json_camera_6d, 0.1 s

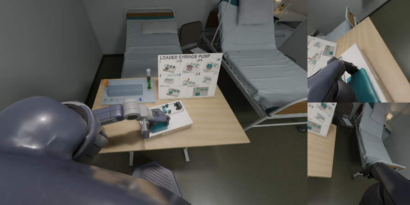R 557 164 297, 0 59 81, 44 -73 53, 96, tips 15 -12 123, 21 106 124, 4 106 125, -13 107 122, -28 104 102. L 27 129 601, 0 57 82, -95 25 -17, 84, tips 14 3 125, 23 -95 126, 5 -95 125, -10 -43 56, -22 -42 51. Base. Head 26 54. Camera 1496, 0 -59 -81
{"right": {"position": [0.557, 0.164, 0.297], "rotation": [-0.897, -0.358, 0.258, 0.442, -0.726, 0.527], "gripper": 0.096, "thumb": [0.015, -0.012, 0.123], "index": [0.021, 0.106, 0.124], "middle": [0.004, 0.106, 0.125], "ring": [-0.013, 0.107, 0.122], "little": [-0.028, 0.104, 0.102]}, "left": {"position": [0.027, 0.129, 0.601], "rotation": [0.301, 0.782, -0.546, -0.953, 0.250, -0.169], "gripper": 0.084, "thumb": [0.014, 0.003, 0.125], "index": [0.023, -0.095, 0.126], "middle": [0.005, -0.095, 0.125], "ring": [-0.010, -0.043, 0.056], "little": [-0.022, -0.042, 0.051]}, "base": [0.000, 0.000, 0.000], "head": [0.458, 0.944]}

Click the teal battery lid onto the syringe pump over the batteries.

{"right": {"position": [0.558, 0.163, 0.297], "rotation": [-0.897, -0.359, 0.258, 0.442, -0.724, 0.529], "gripper": 0.096, "thumb": [0.015, -0.012, 0.123], "index": [0.021, 0.106, 0.124], "middle": [0.004, 0.106, 0.125], "ring": [-0.013, 0.107, 0.122], "little": [-0.028, 0.104, 0.102]}, "left": {"position": [0.025, 0.135, 0.610], "rotation": [0.299, 0.779, -0.551, -0.954, 0.234, -0.188], "gripper": 0.069, "thumb": [0.017, -0.046, 0.122], "index": [0.022, -0.072, 0.127], "middle": [0.006, -0.073, 0.122], "ring": [-0.010, -0.043, 0.056], "little": [-0.022, -0.042, 0.051]}, "base": [0.000, 0.000, 0.000], "head": [0.458, 0.944]}
